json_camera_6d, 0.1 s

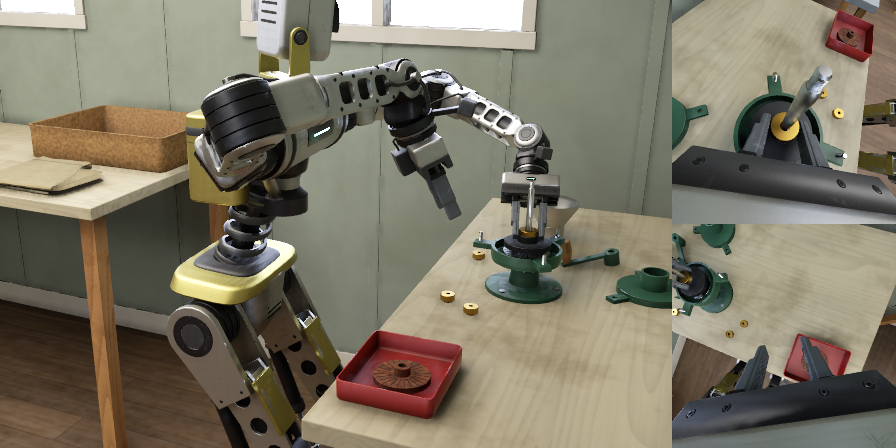R 171 -30 1216, 42 84 36, 16 32 -93, 46. L 374 17 1535, -14 89 -43, -98 -7 18, 37. Base. Camera 1425, 0 -95 -32
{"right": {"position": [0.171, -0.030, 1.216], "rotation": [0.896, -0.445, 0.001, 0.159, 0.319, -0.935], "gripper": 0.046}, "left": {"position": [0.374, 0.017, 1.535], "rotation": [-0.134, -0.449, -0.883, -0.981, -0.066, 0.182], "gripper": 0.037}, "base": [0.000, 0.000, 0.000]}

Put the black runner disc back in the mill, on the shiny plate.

{"right": {"position": [0.171, -0.030, 1.216], "rotation": [0.895, -0.445, 0.001, 0.159, 0.318, -0.935], "gripper": 0.046}, "left": {"position": [0.374, 0.018, 1.537], "rotation": [-0.134, -0.451, -0.882, -0.981, -0.065, 0.182], "gripper": 0.026}, "base": [0.000, 0.000, 0.000]}
